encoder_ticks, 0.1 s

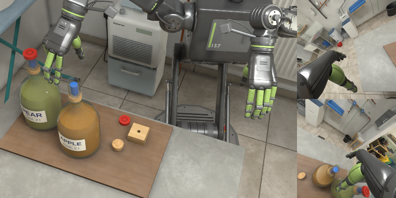R joints -2 124 18 80 -77 76 -149, 439 -533 362, 0 -1 -100, 86 -50 1, 96, tips 15 -12 123, 23 101 126, 6 106 126, -9 41 66, -21 39 60. L joints 119 9 -81 83 82 -97 73, 484 -38 327, 0 0 -100, -100 0 0, 96, tips 15 12 123, 21 -106 124, 4 -106 125, -13 -107 122, -28 -104 102. Torso joints 317. Camera 1135 -353 1033, -66 5 -75, -1 100 7
2028,3457,2249,2959,1173,2915,350,96,15,-12,123,23,101,126,6,106,126,-9,41,66,-21,39,60,3406,2155,1131,2994,2976,943,2876,96,15,12,123,21,-106,124,4,-106,125,-13,-107,122,-28,-104,102,317

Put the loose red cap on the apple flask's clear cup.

2036,3459,2249,2975,1165,2925,377,96,15,-10,124,24,102,125,7,104,126,-10,41,65,-21,39,59,3407,2155,1131,2994,2976,943,2876,96,15,12,123,21,-106,124,4,-106,125,-13,-107,122,-28,-104,102,316
